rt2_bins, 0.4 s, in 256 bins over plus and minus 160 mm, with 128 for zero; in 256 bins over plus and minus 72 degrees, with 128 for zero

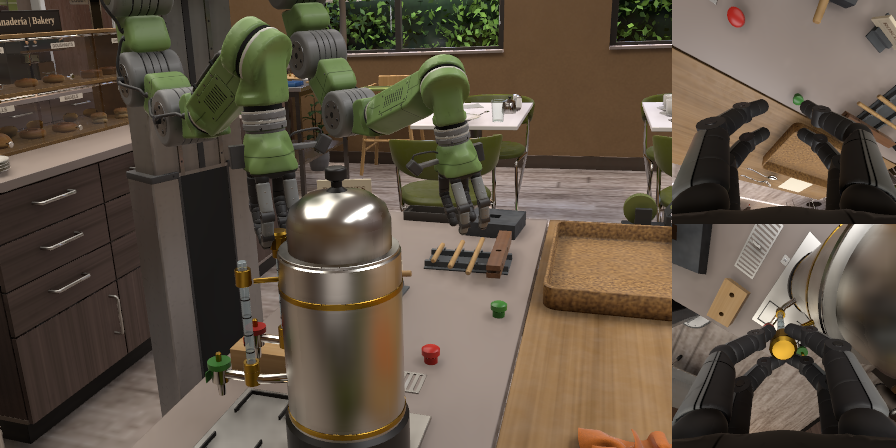R 552 -297 1034, 5 0 -100, 89 -45 5, 9, tips 17 -16 149, 18 9 147, -18 8 147, -18 -5 146. L 590 115 960, 10 14 -98, -82 57 0, 34, tips 19 25 147, 18 -25 146, -18 -25 147, -18 25 147. Base. Camera 1271 -881 1331, -68 67 -29, 71 70 -5

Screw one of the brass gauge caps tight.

0 128 128 128 131 129 71 255 130 142 121 128 127 127 128 130 129 128 115 132 128 128 128 128 128 128 187 128 128 128 128 128 128 128 128 128 128 128 128 128 128 128
